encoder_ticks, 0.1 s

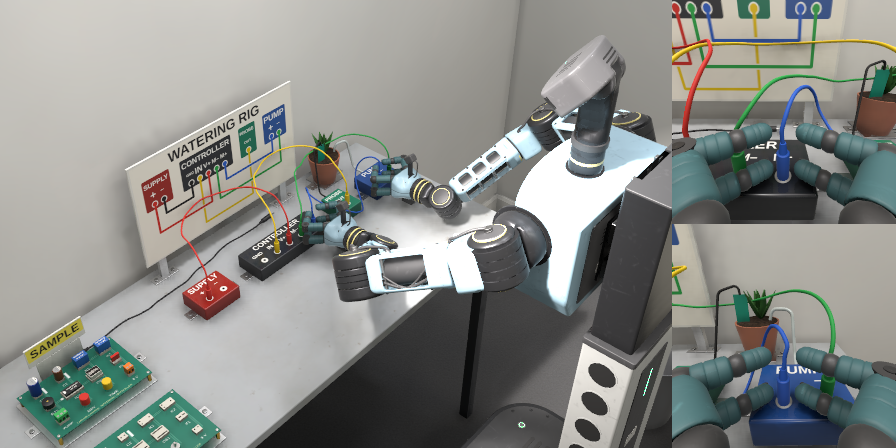R joints 66 28 -109 83 147 67 34, 657 -128 69, 100 -1 -3, -1 -100 0, 18, tips 19 -17 109, 19 17 109, -19 17 109, -19 -17 109. L joints 66 26 -109 81 147 68 33, 657 112 67, 100 0 -3, 0 -100 -1, 18, tips 19 17 109, 19 -17 109, -19 -17 109, -19 17 109. Torso joints 628. Base. Camera -478 1210 1340, 53 -56 -64, -74 -68 -2
2798,2371,806,2989,3720,2814,2436,18,19,-17,109,19,17,109,-19,17,109,-19,-17,109,2797,2340,803,2968,3724,2818,2429,18,19,17,109,19,-17,109,-19,-17,109,-19,17,109,628,0,0,2048

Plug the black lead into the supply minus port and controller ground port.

2806,2412,804,3071,3717,2836,2412,20,19,-18,109,19,18,109,-19,18,109,-19,-18,109,2804,2382,801,3051,3722,2842,2405,21,19,19,109,19,-18,109,-19,-18,109,-19,19,109,628,0,0,2048
